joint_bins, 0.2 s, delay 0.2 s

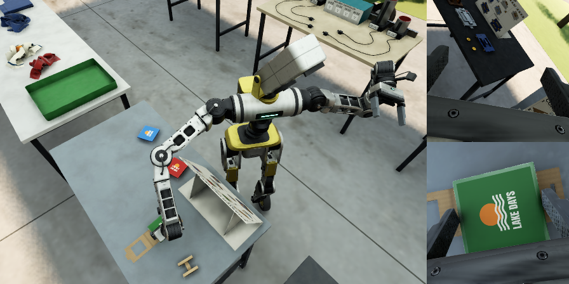R joints 73 59 -102 66 -102 92 156, 368 -523 68, -46 -31 -83, -57 82 1, 99. L joints 7 70 69 131 -79 90 40, 309 359 557, 91 -29 -29, -18 -92 36, 110. Torso joints 478. Base. Camera 838 -361 1256, -60 10 -79, 17 99 0

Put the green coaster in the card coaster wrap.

127 128 128 128 128 127 128 204 128 128 128 128 128 128 128 255 128 128 128 128
